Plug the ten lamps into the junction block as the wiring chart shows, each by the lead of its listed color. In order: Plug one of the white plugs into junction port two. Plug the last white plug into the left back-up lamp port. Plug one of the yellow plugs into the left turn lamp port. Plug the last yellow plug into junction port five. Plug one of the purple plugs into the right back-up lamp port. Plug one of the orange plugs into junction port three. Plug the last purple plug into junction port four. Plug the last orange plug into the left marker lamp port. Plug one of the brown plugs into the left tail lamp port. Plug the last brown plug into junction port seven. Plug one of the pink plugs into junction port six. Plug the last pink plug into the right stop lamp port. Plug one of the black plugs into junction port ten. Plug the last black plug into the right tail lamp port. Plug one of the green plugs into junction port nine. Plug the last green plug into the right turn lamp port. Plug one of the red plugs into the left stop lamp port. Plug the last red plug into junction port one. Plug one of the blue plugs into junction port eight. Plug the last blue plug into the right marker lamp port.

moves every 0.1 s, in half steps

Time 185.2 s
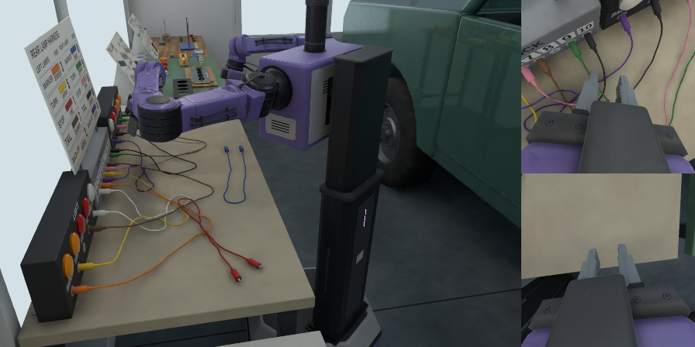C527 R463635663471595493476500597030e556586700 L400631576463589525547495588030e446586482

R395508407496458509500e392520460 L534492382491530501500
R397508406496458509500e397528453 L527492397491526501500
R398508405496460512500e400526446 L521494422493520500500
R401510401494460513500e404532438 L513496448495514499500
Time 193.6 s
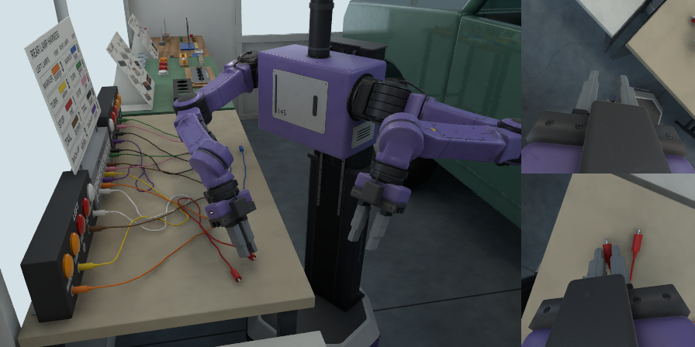C527 R493648444535586464427502432012e452602544 L550629427470591471429500571030e641596476

R453464503502544496500e466480521
R451468504502546496500
R448468503502548496500
R445474503502548496500
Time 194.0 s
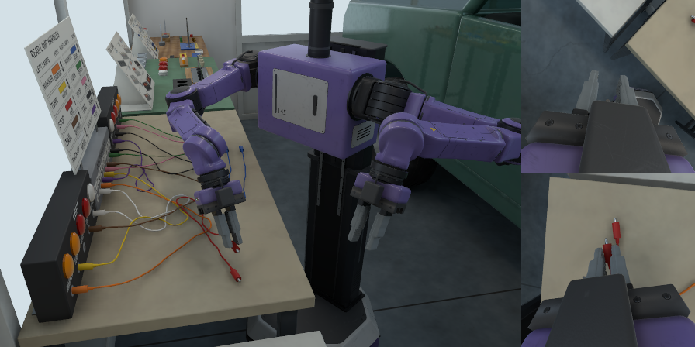C527 R484642444527586457411504454012e446598548 L549629427470591471429500571030e641595476

R442476505502548496500
R442478505502546496500e476480519
R440478506501546495500e476480522
R440482506501546495500e479484520
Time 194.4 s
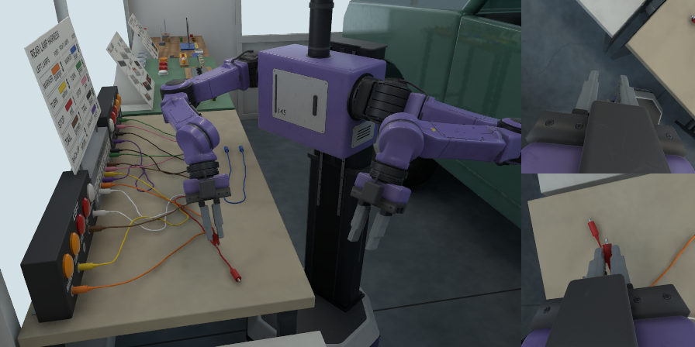C527 R475638445516586452402507480012e442594551 L549629427470591471429500571030e641595476

R439484507501548495500e482480516
R439486507500548496500e481478519
R439486507500548496500e485480514
R439488507500548496500e486484515
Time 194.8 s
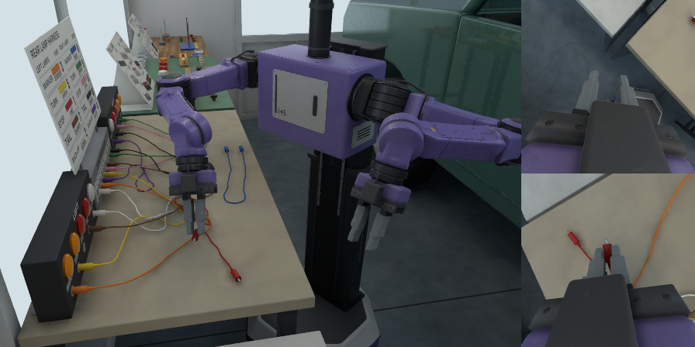C527 R464636446505586449401510507012e439591554 L549629427470591471429500571030e641596476

R439490507500546496500
R437492508500546496500
R437492508500548496500
R437494508498548497500
